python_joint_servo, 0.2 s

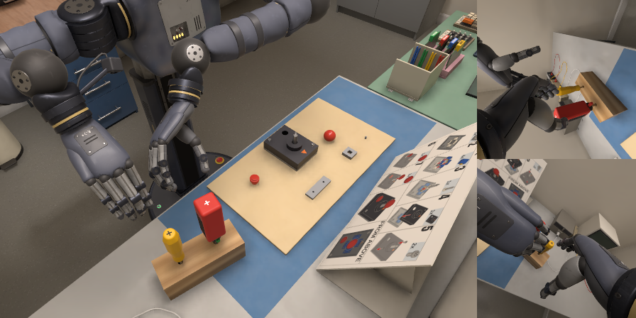R joints 82 95 -65 130 -100 73 -143, 419 -380 1112, 0 0 -100, 100 0 0, 96, tips 15 -12 123, 21 106 124, 4 106 125, -13 107 122, -28 104 102. L joints 94 -9 -91 91 50 -52 -2, 459 -280 1083, 69 -12 -71, 21 98 4, 57, tips 15 -11 124, 21 -83 125, 4 -83 125, -13 -84 122, -28 -85 109. Torso joints 724. Base. Camera 819 -462 1585, -48 42 -77, 70 71 -5
right.servo_j([1.437, 1.664, -1.136, 2.262, -1.743, 1.266, -2.502])
right.gripper.move(0.096)
right.move_thumb(0.015, -0.012, 0.123)
right.move_index(0.021, 0.106, 0.124)
right.move_middle(0.004, 0.106, 0.125)
right.move_ring(-0.013, 0.107, 0.122)
right.move_little(-0.028, 0.104, 0.102)
left.servo_j([1.635, -0.164, -1.592, 1.587, 0.873, -0.905, -0.033])
left.gripper.move(0.057)
left.move_thumb(0.015, -0.011, 0.124)
left.move_index(0.021, -0.083, 0.125)
left.move_middle(0.004, -0.083, 0.125)
left.move_ring(-0.013, -0.084, 0.122)
left.move_little(-0.028, -0.085, 0.109)
torso.move(0.724)
base.move(0.000, 0.000, 0.000)

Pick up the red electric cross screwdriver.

right.servo_j([1.436, 1.664, -1.137, 2.261, -1.743, 1.265, -2.503])
left.servo_j([1.634, -0.162, -1.594, 1.588, 0.864, -0.903, -0.029])
left.move_little(-0.027, -0.086, 0.109)
